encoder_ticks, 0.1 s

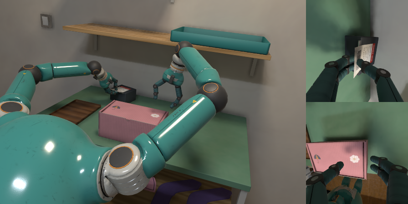R joints 149 60 -88 72 124 -95 127, 579 -113 196, -2 24 -97, 18 -95 -24, 64, tips 0 -41 146, 12 40 147, -12 40 147. L joints 122 74 -80 80 -106 52 37, 780 291 87, 72 -6 -69, 69 -6 72, 0, tips 0 7 145, 12 -7 146, -12 -7 146. Torso joints 278. Base. Camera -338 -497 595, 83 40 -38, 46 -88 9
3738,2730,1052,2869,3463,967,3496,64,0,-41,146,12,40,147,-12,40,147,3435,2890,1142,2953,844,2641,2471,0,0,7,145,12,-7,146,-12,-7,146,278,0,0,2048

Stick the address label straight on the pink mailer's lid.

3739,2730,1052,2869,3463,967,3496,64,0,-41,146,12,40,147,-12,41,147,3440,2890,1144,2951,849,2647,2466,0,0,-10,136,12,7,140,-12,4,141,278,0,0,2048
